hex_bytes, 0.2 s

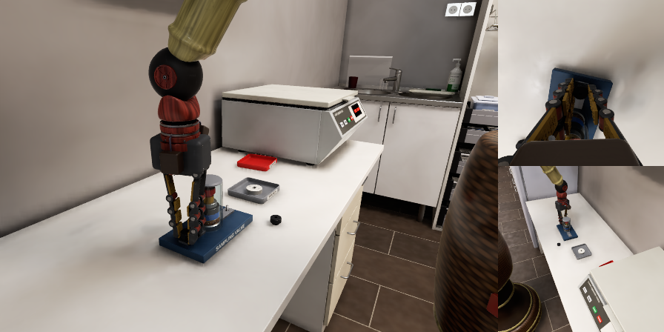R -111 312 515, 0 100 3, -97 0 24, 23. Base. Camera 1112, 1 34 94, 100 -2 0

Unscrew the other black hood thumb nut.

8018017FB8067FB25AE25800800800
